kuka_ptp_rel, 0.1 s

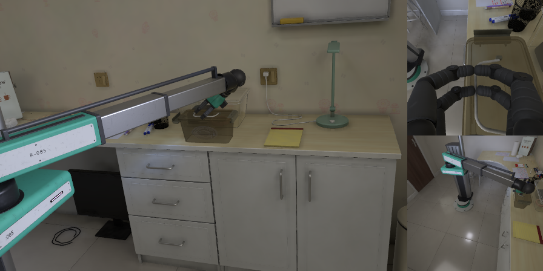R joints -62 246 280 45 -111 -20, 338 887 138, -75 0 -66, -1 100 0, 0, tips 18 -8 131, 18 6 131, -18 9 130, -18 -8 130. Torso joints 721. Camera 924 -694 695, -32 88 -36, 95 30 -10

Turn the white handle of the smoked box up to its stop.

PTP_REL {A1 0.13, A2 0.9, A3 0.9, A4 1.00, A5 -0.54, A6 0.41}
SET_thumb({thumb_x 0.0, thumb_y 1.9, thumb_z -1.3})
SET_index({index_x 0.0, index_y -1.4, index_z 0.5})
SET_ring({ring_x 0.0, ring_y 1.6, ring_z -0.4})
